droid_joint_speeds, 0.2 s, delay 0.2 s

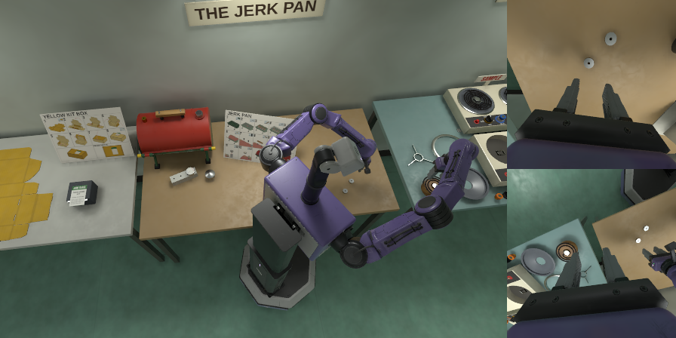R joints 129 15 32 59 -6 -96 -1, 629 -223 388, 0 -1 -100, -75 67 -1, 42. L joints 101 14 50 79 -51 -67 123, 538 77 120, -1 0 -100, -77 64 1, 44. Torso joints 795. Base. Camera -391 -246 1591, 29 39 -88, 80 -60 0

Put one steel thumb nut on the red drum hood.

[0.00, 0.01, 0.00, 0.00, 0.00, -0.01, 0.00, 0.55, -0.12, -0.05, -0.01, -0.10, -0.07, 0.05, -0.02, 0.53, -0.003, 0.000, 0.000, 0.00]
